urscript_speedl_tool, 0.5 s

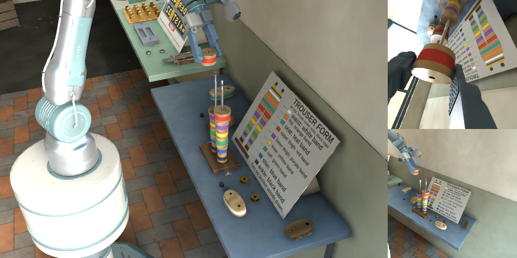R 48 672 1284, 37 75 -56, 84 0 55, 55. Base. Camera 1041, -2 60 80, 100 4 0

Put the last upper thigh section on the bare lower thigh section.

speedl(in_tool([-0.075, -0.013, 0.057, 0.00, 0.00, 0.00]), a=5)
rq_move(124)
set_base([0.000, 0.000, 0.000])
